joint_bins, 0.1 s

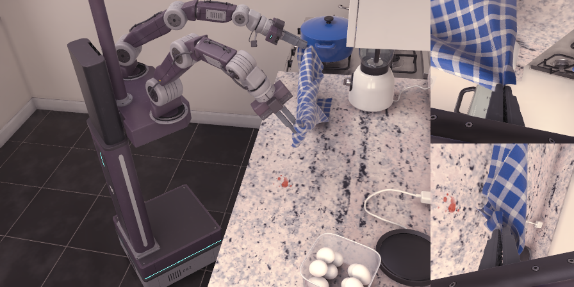R joints 79 34 54 25 67 23, 263 -707 242, 46 -33 -82, 82 -19 54, 5. L joints -42 51 46 1 19 0, 607 -300 236, 67 -59 -45, 66 75 0, 2. Torso joints 642. Camera -449 -1647 1139, 33 71 -62, 87 -49 -10

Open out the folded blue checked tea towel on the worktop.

132 130 127 137 131 135 0 129 129 126 129 129 127 11 128
